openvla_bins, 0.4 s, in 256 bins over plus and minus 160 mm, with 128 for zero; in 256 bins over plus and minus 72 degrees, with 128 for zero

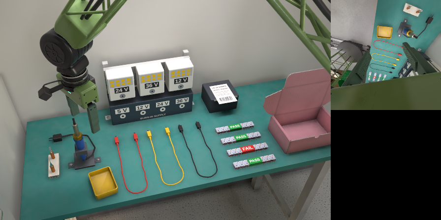R -220 28 910, 0 74 67, -71 -47 52, 85. Base. Camera 931, 0 -74 -67

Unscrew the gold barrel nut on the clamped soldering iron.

102 118 166 129 149 147 208 128 128 128
